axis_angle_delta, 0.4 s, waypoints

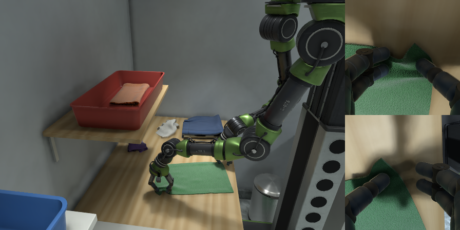R 259 -145 22, -12 0 -99, -99 11 12, 31, tips 0 -24 146, 12 24 147, -12 24 147. L 557 110 21, -11 1 -99, 99 6 -11, 31, tips 0 25 146, 12 -23 147, -12 -23 147. Base. Camera 392 937 806, 13 -89 -43, -99 -14 0

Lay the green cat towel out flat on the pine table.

right position: -1.8 2.9 -0.2; rotation: 0.49 0.68 0.54 0.9; gripper: 3.1; thumb: 0.0 0.0 0.0; index: 0.0 0.0 0.1; middle: 0.0 0.0 0.0
left position: 2.3 -2.8 -0.1; rotation: -0.05 0.12 -0.99 0.8; gripper: 3.4; thumb: 0.0 0.3 0.1; index: 0.0 -0.1 0.0; middle: 0.0 -0.1 0.0
base: 0.0 0.0 0.0
